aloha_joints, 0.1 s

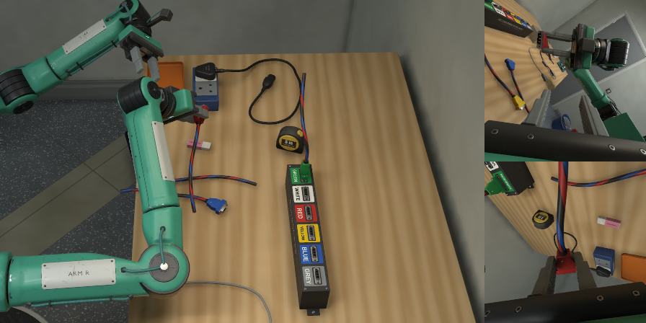R joints 84 33 -62 101 -131 92 3, 717 -155 206, 71 1 -71, -57 60 -56, 27. L joints 68 8 -24 53 -63 100 -17, 701 29 218, -39 -92 -8, -64 21 74, 44. Torso joints 516. Camera 27 -1163 1429, 42 51 -75, 79 -62 2
[1.187, 0.140, -0.410, 0.919, -1.096, 1.739, -0.300, 0.40, 1.460, 0.583, -1.075, 1.769, -2.285, 1.607, 0.051, 0.25, 0.516]

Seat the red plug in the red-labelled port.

[1.248, 0.090, -0.433, 0.753, -1.091, 1.797, -0.352, 0.40, 1.483, 0.547, -1.100, 1.814, -2.272, 1.603, -0.024, 0.00, 0.516]
